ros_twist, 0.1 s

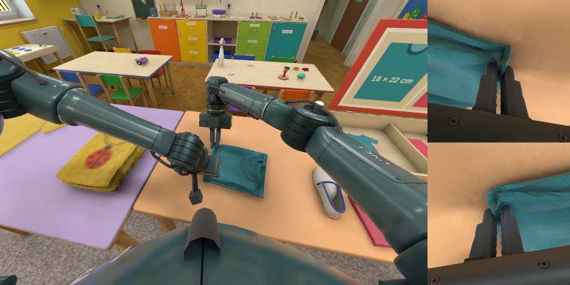R 513 -29 26, -41 5 -91, -26 -96 6, 7. L 397 7 27, 38 -16 -91, 26 96 -7, 6. Base. Head -3 45. Camera 110 -4 446, 71 -4 -71, -5 -100 0

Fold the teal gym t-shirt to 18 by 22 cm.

right_twist: {linear: {x: -0.016, y: 0.012, z: -0.002}, angular: {x: 0.00, y: 0.01, z: 0.14}}
right_gripper: {position: 0.006}
left_twist: {linear: {x: -0.005, y: 0.007, z: -0.003}, angular: {x: -0.04, y: 0.01, z: 0.13}}
left_gripper: {position: 0.004}
cmd_vel: {linear: {x: 0.000, y: 0.000}, angular: {z: 0.00}}
head: {pan: 0.00, tilt: 0.00}
